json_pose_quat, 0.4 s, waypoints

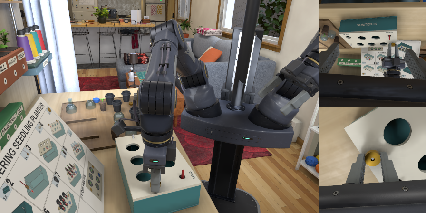R 633 -168 964, 0 0 -100, -97 -26 0, 25. L 386 88 1123, 28 -62 -73, 91 40 0, 110. Base. Camera 1045 -21 1364, -86 -29 -41, -33 94 2
{"right": {"position": [0.633, -0.168, 0.964], "rotation": [0.002, 0.794, -0.608, 0.000], "gripper": 0.025}, "left": {"position": [0.386, 0.088, 1.123], "rotation": [0.306, 0.509, 0.780, -0.198], "gripper": 0.110}, "base": [0.000, 0.000, 0.000]}

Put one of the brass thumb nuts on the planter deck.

{"right": {"rotation": [0.003, 0.764, -0.645, -0.001], "gripper": 0.015}, "left": {"rotation": [0.305, 0.509, 0.780, -0.198]}}
